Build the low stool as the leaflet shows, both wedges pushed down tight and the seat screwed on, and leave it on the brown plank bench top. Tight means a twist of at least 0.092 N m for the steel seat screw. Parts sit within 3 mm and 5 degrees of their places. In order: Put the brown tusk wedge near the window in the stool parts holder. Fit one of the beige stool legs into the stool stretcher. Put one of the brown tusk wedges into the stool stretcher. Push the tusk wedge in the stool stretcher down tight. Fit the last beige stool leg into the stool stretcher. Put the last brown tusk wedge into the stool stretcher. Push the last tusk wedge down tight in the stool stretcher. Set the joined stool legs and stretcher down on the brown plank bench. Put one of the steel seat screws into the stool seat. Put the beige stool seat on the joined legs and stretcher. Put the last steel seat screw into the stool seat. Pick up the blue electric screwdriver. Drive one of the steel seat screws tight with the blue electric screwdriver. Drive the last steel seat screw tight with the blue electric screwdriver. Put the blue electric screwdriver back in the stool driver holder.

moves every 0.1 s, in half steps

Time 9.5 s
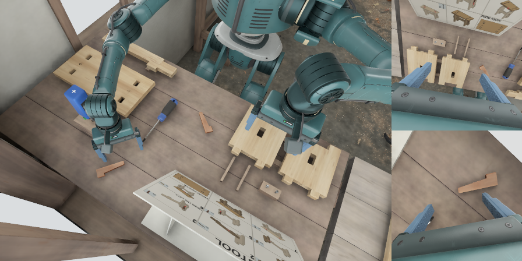C563 R455684320509597477407500462110e453630407 L555624309500600499414500550110e624591329

hold
hold
B503502500
B512509501
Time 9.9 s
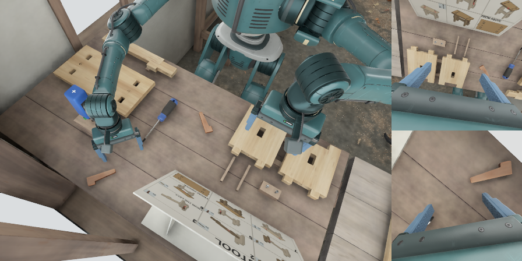C563 R455684319509597477407500462110e453630407 L555624309500600499414500550110e624591328

B524517501
B530522501
B528520501
B518513501
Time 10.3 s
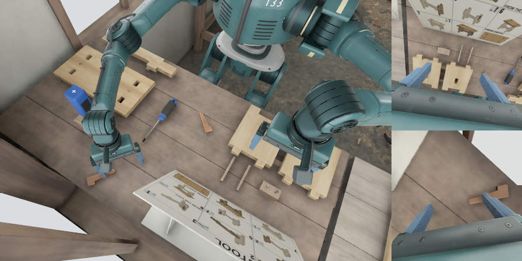C563 R456684305509597478408500462110e454630394 L557624295500600500413500550110e625591315

hold
hold
hold
hold
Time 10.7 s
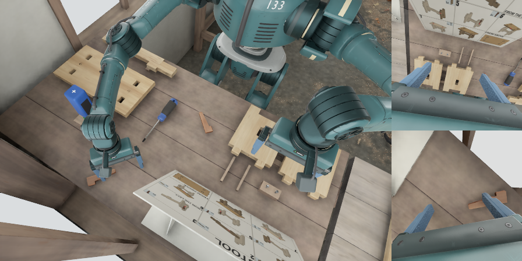C563 R457684304509597477408500462110e455630392 L557624294500600499413500550110e626591313

hold
hold
hold
R494498499500492504460
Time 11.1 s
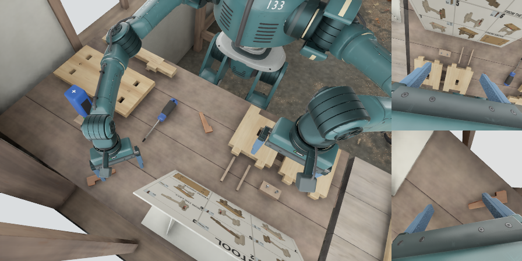C563 R456684304509597477408500461109e455630392 L557624294500600499413500550110e626591314

R488496497499484510460
R482492496499476516460
R477492494500470520460
R475490492500468520467
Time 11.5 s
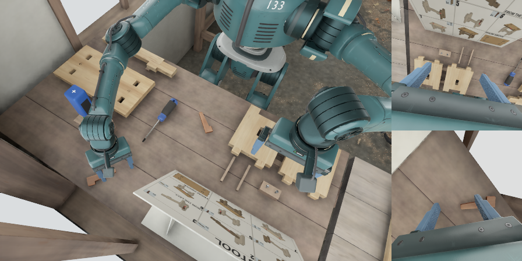C563 R452682303502598478417489445073e455628390 L557624294500600499413500550110e626591313

R473490492500468520500
R471492495502468522500
R473490492502466522500
R473490492504466522500
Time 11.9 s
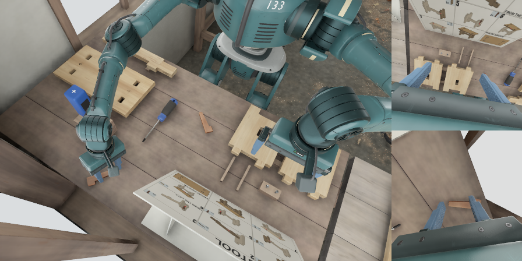C563 R447680301492597478435478427054e456626389 L557624294500600499413500550110e626591313

R473490494504466522500
R473490494504468522500
R473490494506468522500
R473490492508468521500
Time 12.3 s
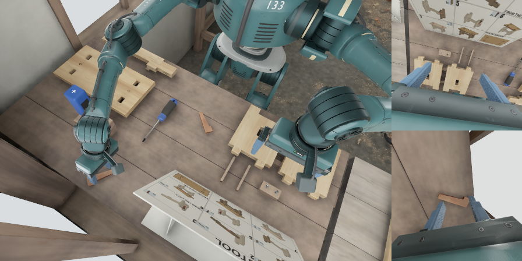C563 R441678300482596479459473413054e457623387 L557624294500600499413500550110e626591313

R471490493508468521500
R473490492508468521500
R473492494510468521500
R475492494510468521500
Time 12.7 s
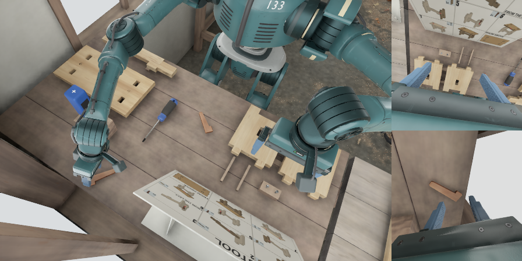C563 R435676298472594479485475405054e459621385 L557624294500600499413500550110e626591313

R475492494512468519500
R480500496512468521500
R486508497514470521500
R492516499514470521500
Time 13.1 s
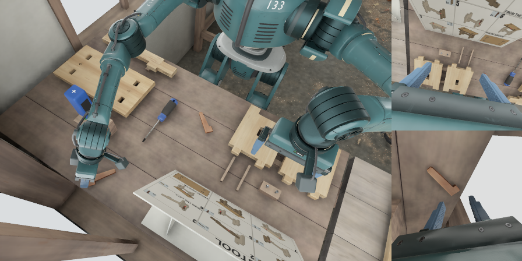C563 R431677298463591481510483402054e461620383 L557624294500600499413500550110e626591313

R494518499516470521500
R496524500516470521500
R496522500514472519500
R496518500511478515500
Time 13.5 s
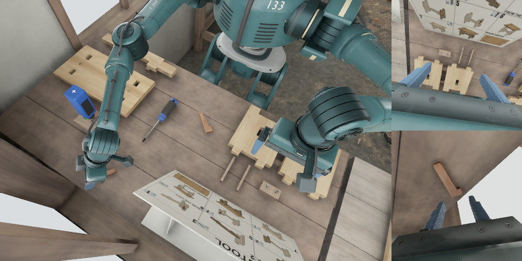C563 R430681298454587481532496405054e463622382 L557624294500600499413500550110e626591314

R498512500509484511500
hold
R500502500
hold
hold
